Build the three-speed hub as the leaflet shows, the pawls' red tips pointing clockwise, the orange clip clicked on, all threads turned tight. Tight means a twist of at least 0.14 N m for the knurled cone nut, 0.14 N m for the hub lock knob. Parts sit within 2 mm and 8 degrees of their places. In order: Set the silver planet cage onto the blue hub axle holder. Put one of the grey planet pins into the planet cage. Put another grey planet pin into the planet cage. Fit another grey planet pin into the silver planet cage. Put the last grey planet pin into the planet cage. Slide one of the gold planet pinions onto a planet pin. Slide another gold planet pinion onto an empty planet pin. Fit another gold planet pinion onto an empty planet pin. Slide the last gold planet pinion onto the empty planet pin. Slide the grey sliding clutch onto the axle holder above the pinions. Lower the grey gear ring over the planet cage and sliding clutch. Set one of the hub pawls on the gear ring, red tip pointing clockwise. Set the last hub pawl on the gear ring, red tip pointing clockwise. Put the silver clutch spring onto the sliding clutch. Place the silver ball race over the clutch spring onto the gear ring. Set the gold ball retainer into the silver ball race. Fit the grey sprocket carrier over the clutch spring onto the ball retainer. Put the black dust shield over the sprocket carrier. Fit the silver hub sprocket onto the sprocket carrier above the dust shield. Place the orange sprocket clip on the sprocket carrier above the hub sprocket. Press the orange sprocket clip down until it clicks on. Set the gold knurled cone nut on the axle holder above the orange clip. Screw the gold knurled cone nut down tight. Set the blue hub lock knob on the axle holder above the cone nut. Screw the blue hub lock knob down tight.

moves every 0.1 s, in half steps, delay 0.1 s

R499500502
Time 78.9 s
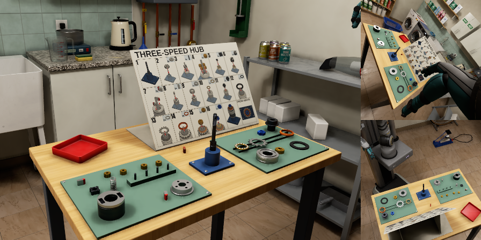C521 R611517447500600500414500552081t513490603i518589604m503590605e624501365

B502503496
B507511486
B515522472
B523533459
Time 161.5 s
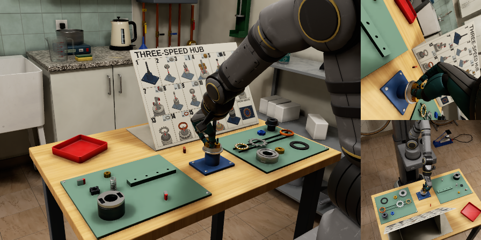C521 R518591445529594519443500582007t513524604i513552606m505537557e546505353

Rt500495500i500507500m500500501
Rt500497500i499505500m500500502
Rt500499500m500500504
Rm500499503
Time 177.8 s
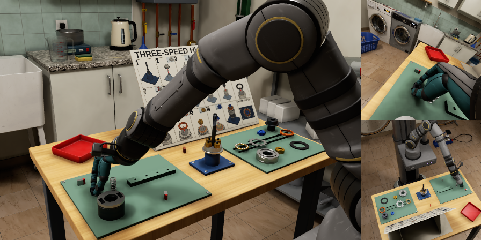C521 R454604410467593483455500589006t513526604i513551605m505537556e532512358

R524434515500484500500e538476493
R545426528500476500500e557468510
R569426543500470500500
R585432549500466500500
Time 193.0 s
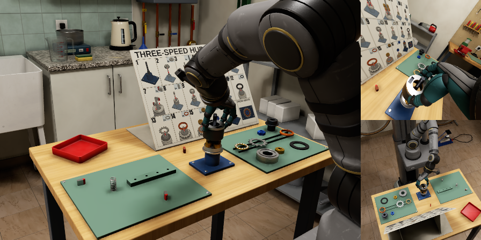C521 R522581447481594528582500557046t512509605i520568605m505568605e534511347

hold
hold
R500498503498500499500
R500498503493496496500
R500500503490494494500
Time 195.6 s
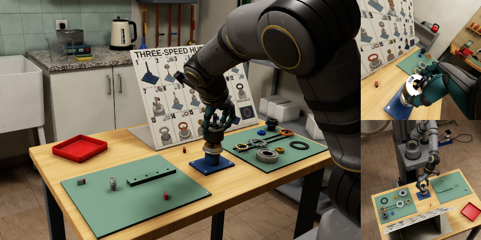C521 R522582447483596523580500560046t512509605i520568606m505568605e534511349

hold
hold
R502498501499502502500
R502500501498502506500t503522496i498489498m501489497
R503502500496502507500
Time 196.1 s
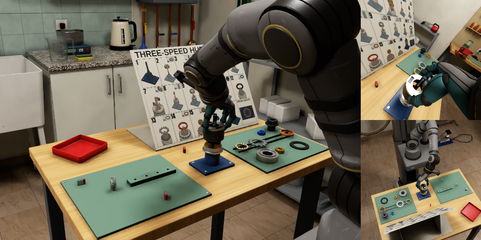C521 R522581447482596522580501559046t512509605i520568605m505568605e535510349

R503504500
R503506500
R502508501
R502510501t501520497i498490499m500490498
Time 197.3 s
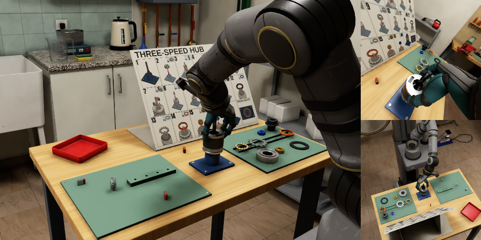C521 R522587447480596521581504559047t513509604i519568605m505568605e534511350

R502510501
R502508501
hold
hold
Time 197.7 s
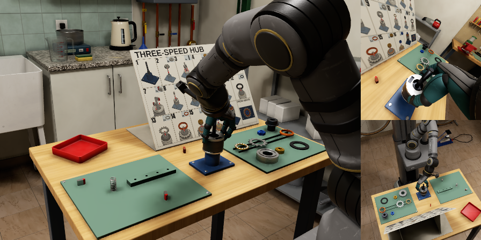C521 R522589447480596521581504559047t513509604i519568605m505568605e533512350

hold
R500500500t500515498i499493499m500493498
Rt500505500i500498500m500497500
Rt500499500i500501500m500501500
Rt500499500i500501500m500501500
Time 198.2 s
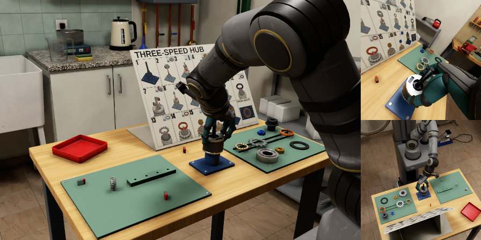C521 R522589447480596521581504559048t512508604i520569605m505569605e532512350

Rt500498500i500502500m500502500
Rt500498500i500502500m500502500
Rt500495500i500505500m500505500
Rt500495500i500506500m500506500
Ri500504500
Rt500499500
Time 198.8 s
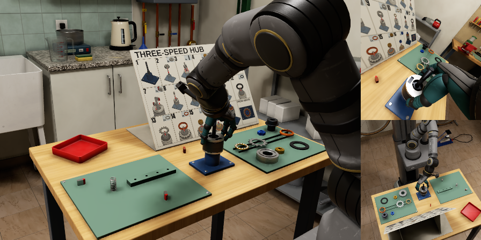C521 R522589447480596521581504559059t512503604i520575605m505574606e533512350

R502498501
R505486497500494500500
R510474488498488499500
R522472471495480496500
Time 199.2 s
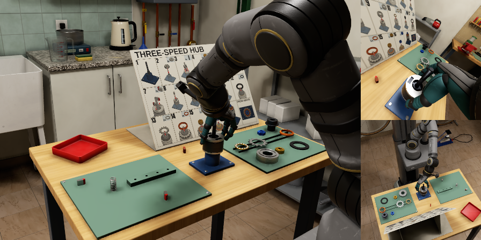C521 R522588446480596521580504560062t512502604i520576605m505576606e533511350

R529480459494474495500
R526492467495480496500
hold
hold
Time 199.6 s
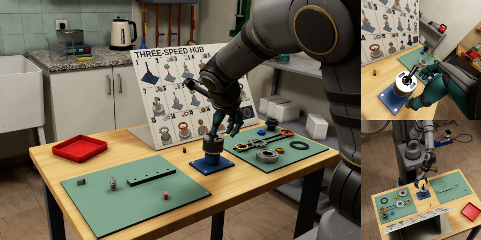C521 R526584440479597516572504570062t512502604i520576605m505576606e543506346

hold
hold
Ri500501500
Rt500497500i498504500m499489497
Rt500493500i496509500m499471485
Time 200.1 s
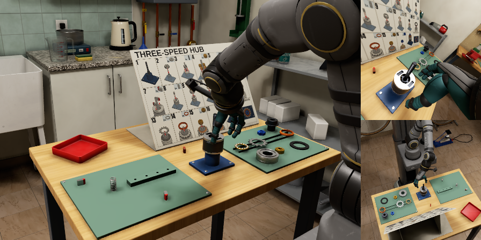C521 R527584440480597516571504570062t512502604i520577605m505576605e544506345

Rt500490499i494511499m500465469
Rt501491499m501473462
Ri497504499
hold
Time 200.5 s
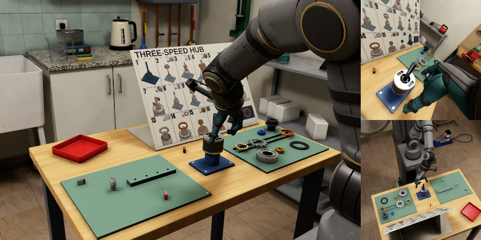C521 R527584440480597516571504570059t512492604i514588604m505540576e544506345

Rt500499500m500499496
Rm500500498
R503500490498494499500t500505501i500494501
R508502472497486497500t500511501i500489501
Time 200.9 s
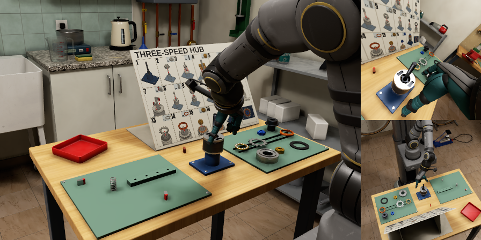C521 R527584440480597516571504570060t513490603i513588604m505537563e544506345

R502506452497474495500t500512501i500488501
R487512439495466493500t500512500i500492499
R468516436495460490500t500511500i500492499
R456518441493458489500t500512500i500490500
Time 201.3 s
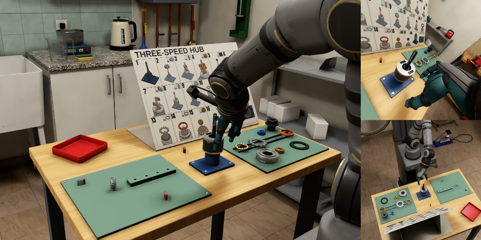C521 R526586431481598511559503581039t513504605i513574606m505537562e548505340

R446518449495456488500t500512500i500488500e521498484
R442518453495456488500t500510500i500489500e518496497
R439518458496456489500t500508500i500495500e514494502
R437518459496456489500t500499500i500497500e506496505
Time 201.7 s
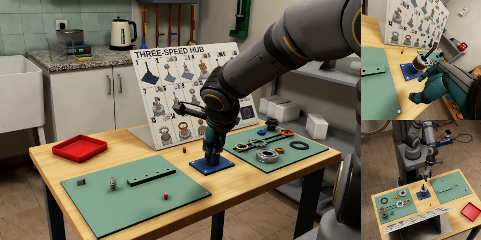C521 R517589421487599503536502593019t513517605i513560606m505537562e552505335

R436520461499456489500t500504499i500492499m500500498e503496508
R436520461499456489500t499500500i500499500m499500500
R434522460499456489500t500505499i500496499m500500499
R433524458499456489500t500501500i500502500m500500501
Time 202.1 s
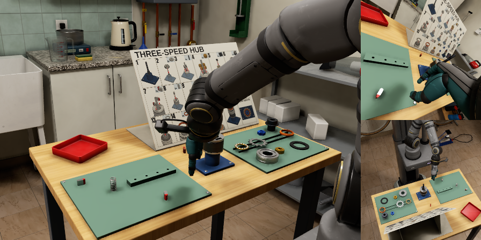C521 R506593414494600500510500600015t513519604i513556605m505537561e552504336

R436528461501460490500t500501500
R445530469501466493500
R463524479501476496500
R481514489
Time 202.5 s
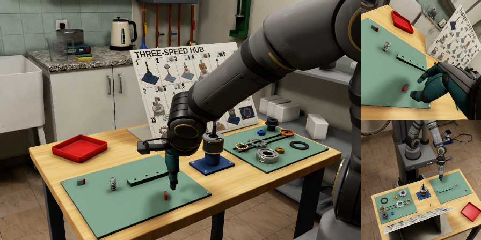C521 R495598407500600500486500599014t513521604i513557605m505537562e549505337

hold
hold
hold
R497510503
R496520502
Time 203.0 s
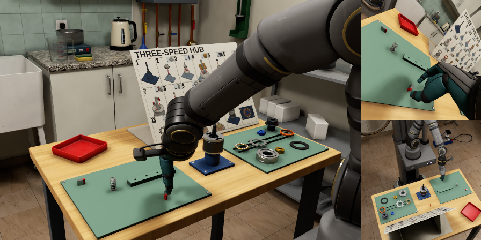C521 R494599406500600500483500598014t513521604i513557605m505537562e547506337

R496526502
R499524502
R500516503
hold
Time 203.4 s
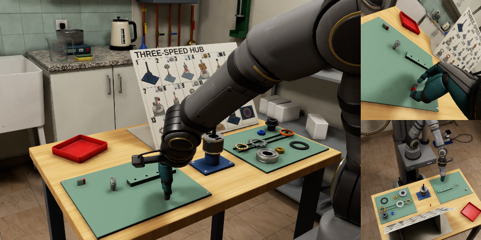C521 R493603406500600500483500599014t513521604i513557605m505537562e544507337

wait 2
Rt500502500i500498500
Rt500505500i500496500
hold
Rt500504500i500496500
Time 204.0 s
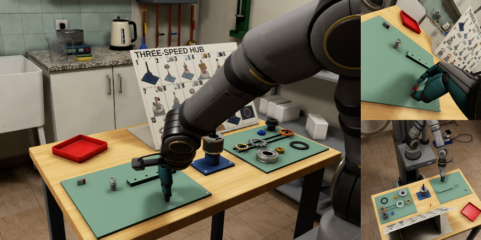C521 R493604406500600500483500599011t513522604i513556605m505537562e543508336

Rt500504500i500496500
Rt500499500i500499500
Rt500503499i500496499
Rt500506498i500494498m500500497
hold
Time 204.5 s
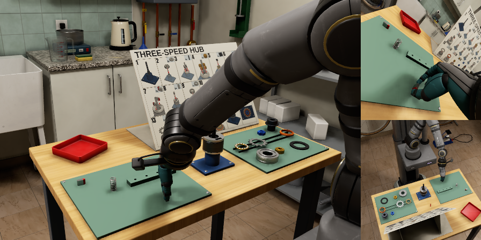C521 R493604406500600500483500599008t513525604i513553605m505537562e543508336

Rt500507498i501494498
Rm500500497
hold
Rm500500497
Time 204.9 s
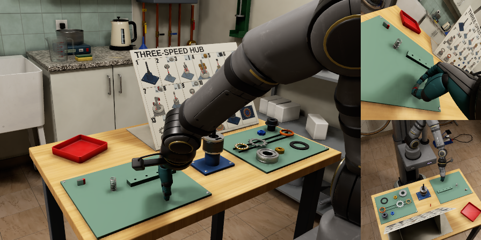C521 R493604406500600500483500599006t513526604i513552605m505537559e543508336

hold
R502496501m500500497
R505480507502508501500
R511458512502516504500
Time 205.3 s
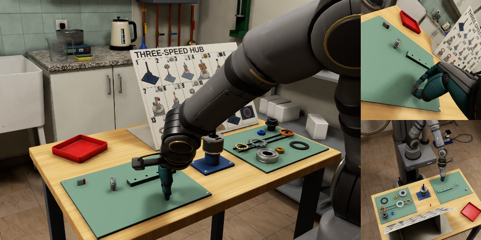C521 R493603406500600500483500599006t513526604i513553605m505537555e543508336

R522444524503528505500
R534438534505536507500
R543442542506542508500
R546448545506544508500
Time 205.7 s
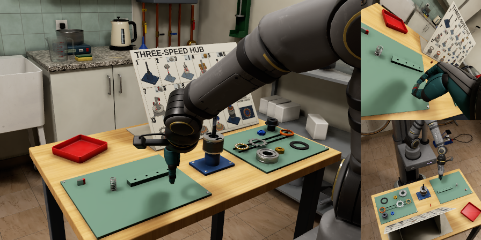C521 R498592411496600503504497600006t513526604i513553605m505537554e548506335

R545454546506546508500
R545458546508546507500
R546460547509546505500
R546462547509544505500e481508497
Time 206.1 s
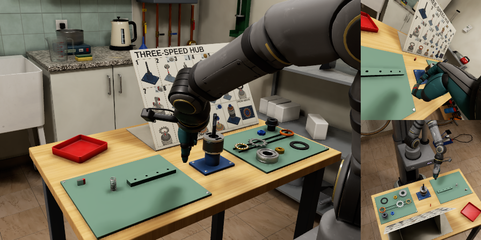C521 R505586418493599508528494596006t513526604i513553605m505537554e548506334

R546462547509544505500e479508503
R545464549509544505500e476508506
R545466549510544503500e469512508
R546470550510544503500e464514514
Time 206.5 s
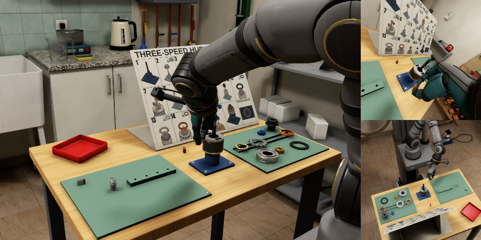C521 R513579427493599515553491584006t513526604i513553605m505537554e544508334

R548478554511544502500e458516522
R548488557511544502500
R541508556510542501500
R531526550508536499500
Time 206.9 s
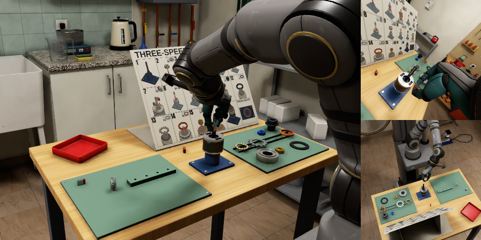C521 R521575436497597523574487566006t513526604i513553605m505537554e538510337

R520542535506526500500
R510544522504518501500
R505532510
R502514504
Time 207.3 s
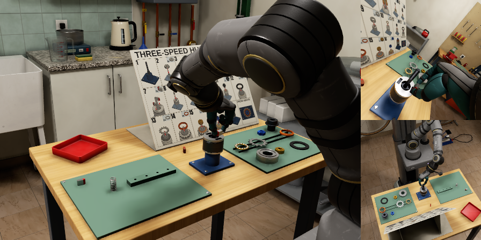C521 R524583442501596527584485553006t513526604i513553605m505537554e527517343

hold
R502500501500500500500
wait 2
R500500500
R500500500502500501500
R500502500
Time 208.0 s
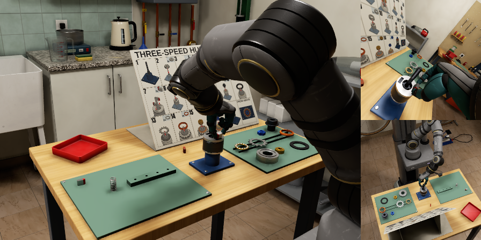C521 R524583442501596527584485552006t513526604i513553605m505537554e527517343

R502504501
R501504498
R501502498497502500500
R500500500487502500500
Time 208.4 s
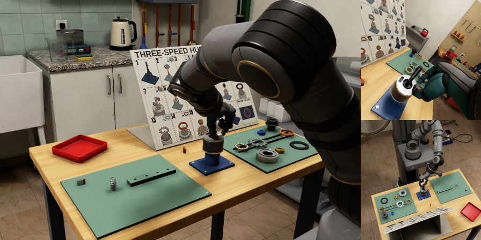C521 R524584442500596528584485552006t513526604i513553605m505537554e527517343

R500500506476500500500
R501500508469500500500
R501502511467498501500
R501502511470500501500
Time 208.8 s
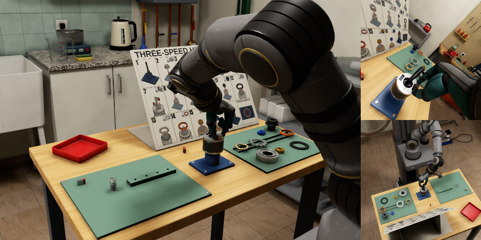C521 R524584442501599512584493554006t513526604i513553605m505537554e528515350

R502502513476500500500
R502502510486500501500
hold
R502500501t502506499i501493498m500501500
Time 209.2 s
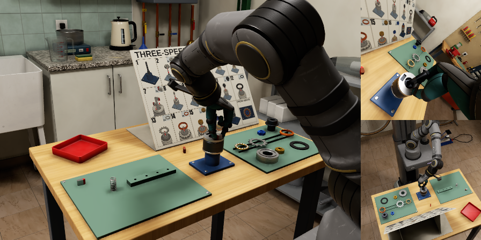C521 R524585443501600501584499554006t512526604i513553605m505537554e528515356

hold
hold
Rt501505499i501495499
Rt500502500i500498500
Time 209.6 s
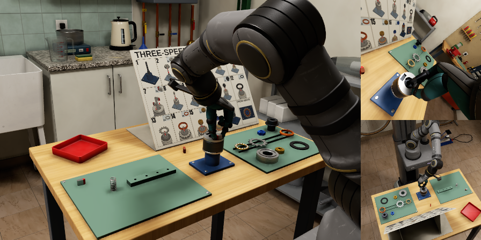C521 R524585443500600501584499554007t513526604i513553605m505538554e528515355

Rt499500500i500501500
Rt500499500i500501500
Rt500498500i500502500
Rt500497500i500502500
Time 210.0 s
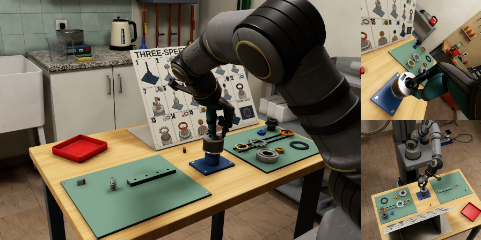C521 R524585443500600501584499554009t513525605i513554605m505538554e528515355

Ri500502500
Rt500498500i500502500m500500502
Rt500498500i500502500m500499505
Rm500500505
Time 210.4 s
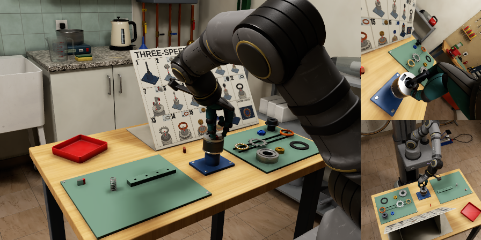C521 R524585443500600501584499554013t513522605i513557605m505537556e528515355

R502498501m500500503
R502488501498494499500m500500502
R502480501498488499500m500500502
R500482500500488500500
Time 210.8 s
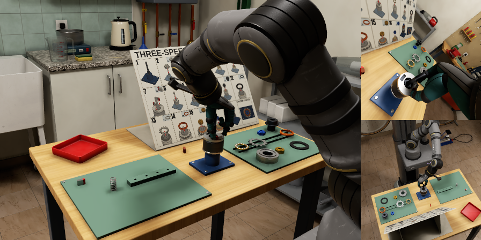C521 R524583443501600500582499557014t513521605i513558605m505537560e529514355

Rm500500502
hold
R502500501
hold
R503498500500498500500m500500501
R507492495500484500500
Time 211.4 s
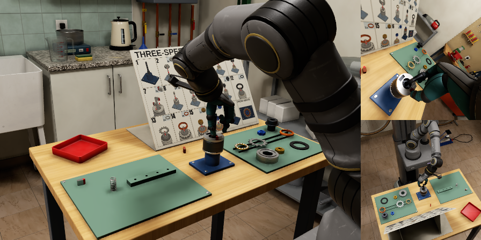C521 R524582443500600501581499559014t513521605i513558605m505537562e531513354

R509484489500470500500
R512478486500458500500
R512478486498456499500
R509480487498454499500
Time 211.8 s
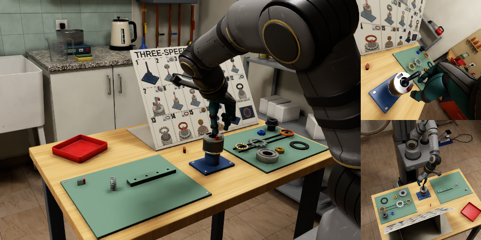C521 R526579441500600501569499573014t513521605i513558605m506537562e540507351

R509482487500454500500
R509484487499454502500
R510486488497454500500
R510486488498456499500
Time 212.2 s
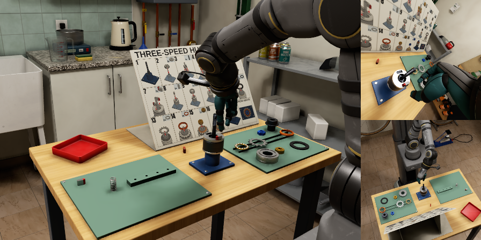C521 R527576439500600501549499587014t513521605i513558605m506537563e552503349

R510484488498456499500
R510482488500456500500
R510482488500454500500
R509482489500454500500
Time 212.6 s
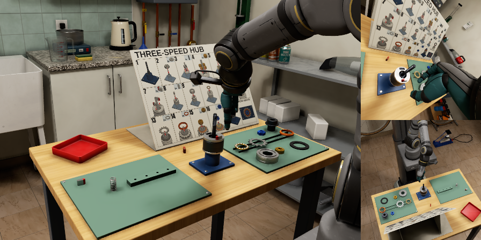C521 R529574436500600500523500597014t513521605i513558605m506537563e556502342

R510482488500454500500
R510482488500456500500e521502476
R510482488500456500500e512504476
R510482488498454499500e498506477
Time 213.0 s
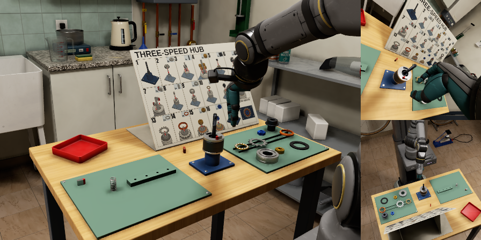C521 R531570434500600501492499600014t513521605i513558605m506537563e561503336

R510482488498454499500e485508477
R512482486498454499500e477510480
R513484485500454500500e473508485
R513486485500454500500e474508491
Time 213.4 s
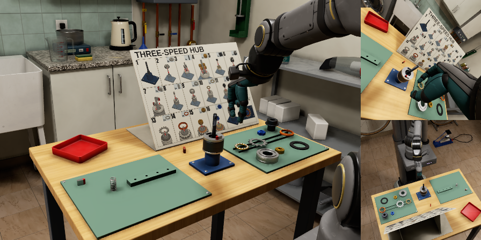C521 R532567431501600500468500595014t513521605i513558605m506537563e559504333

R512490486500456500500e477506496
R508496491500468500500e486504501
R504498495
hold
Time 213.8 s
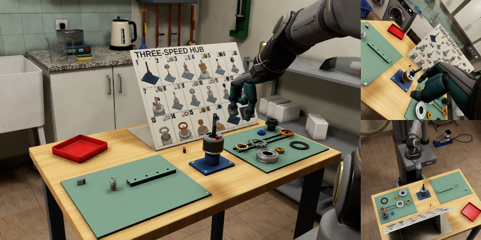C521 R535565429500600501444500583014t513521605i513558605m506537563e555505331

hold
hold
hold
B497502501
B495504501
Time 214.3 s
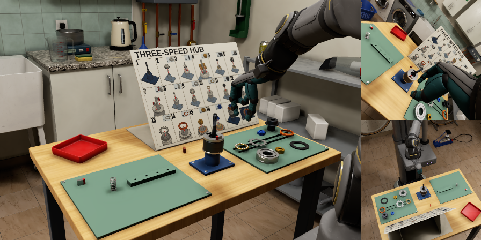C521 R535565428500600501443500582014t513521605i513558605m506537563e555505331

B495504501
hold
hold
hold
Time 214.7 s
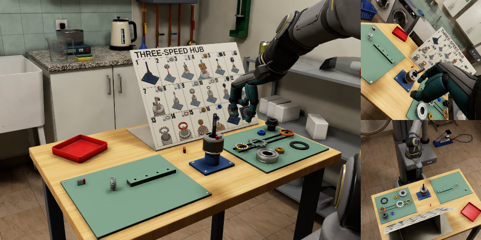C521 R534565426500600501443500582014t513521605i513558605m506537563e554505329

Re490504499
Re472508499
Re454514498
Re445518500
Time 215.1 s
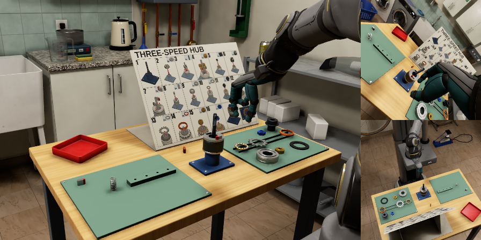C521 R534565426500600501443500582014t513521605i513558605m506537563e551506329

Re441522502
R492502501500496500500e448520503
R472510499500488500500e472510505
R444520497500478500500e497498510
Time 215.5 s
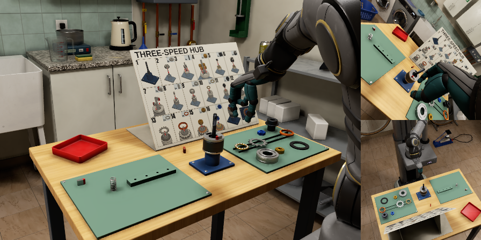C521 R533566426501600501441500581014t513521605i513558605m506537563e542510329

R419528496500468500500e508492518
R402532495500460500500e517484530
R395534494499454502500e525478542
R395536494499452502500e536474557
